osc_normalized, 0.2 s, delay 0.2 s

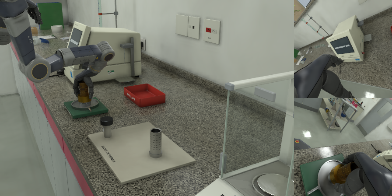R 444 -196 72, 1 0 -100, -3 100 0, 51, tips 16 14 125, 21 81 125, 4 80 125, -12 74 122, -28 76 109. L 492 141 370, 0 0 -100, -100 0 0, 96, tips 15 12 123, 21 -106 124, 4 -106 125, -13 -107 122, -28 -104 102. Base. Camera -598 -1092 550, 82 45 -35, 48 -88 -1

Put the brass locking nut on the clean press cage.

[-0.001, 0.002, 0.006, 0.007, 0.012, 0.131, 0.25, -0.001, -0.008, 0.000, 0.000, 0.006, 0.000, 0.000, 0.000, 0.000, 0.000, 0.000, 0.000, 0.000, 0.000, 0.000, 0.000, 0.000, 0.000, 0.000, 0.000, 0.000, -1.00, 0.000, 0.000, 0.000, 0.000, 0.000, 0.000, 0.000, 0.000, 0.000, 0.000, 0.000, 0.000, 0.000, 0.000, 0.000, 0.000, 0.000, 0.000]
